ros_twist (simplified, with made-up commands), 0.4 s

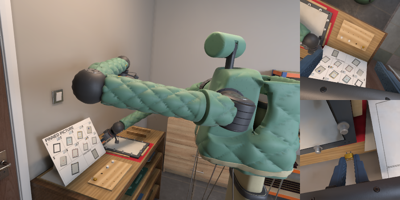R 861 -338 76, 70 -14 -70, 20 98 0, 17. L 634 -97 511, 0 0 -100, 0 100 0, 110. Base. Camera 317 983 794, 13 -96 -25, -99 -15 6

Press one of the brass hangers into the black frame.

right_twist: {linear: {x: -0.001, y: -0.001, z: -0.019}, angular: {x: 0.00, y: 0.00, z: 0.00}}
right_gripper: {position: 0.000}
left_twist: {linear: {x: 0.000, y: 0.000, z: 0.000}, angular: {x: 0.00, y: 0.00, z: 0.00}}
left_gripper: {position: 0.110}
cmd_vel: {linear: {x: 0.000, y: 0.000}, angular: {z: 0.002}}
